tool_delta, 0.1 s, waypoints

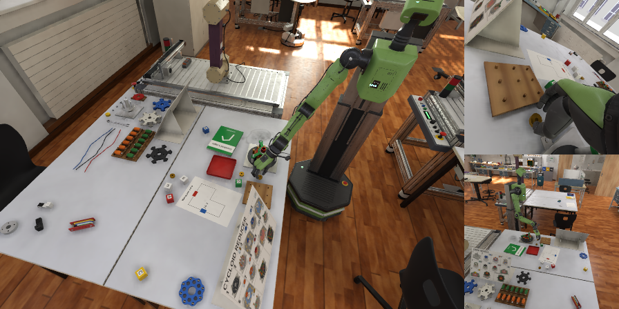R 196 1031 786, 0 100 0, -89 0 -46, 29, tips 16 27 123, 24 70 124, 6 72 124, -10 41 65. Base. Camera 1789, 2 74 67, 100 -3 0

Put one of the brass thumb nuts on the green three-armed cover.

R500500508500500503508t499494501i500503501m500501501r500499502 B500500500
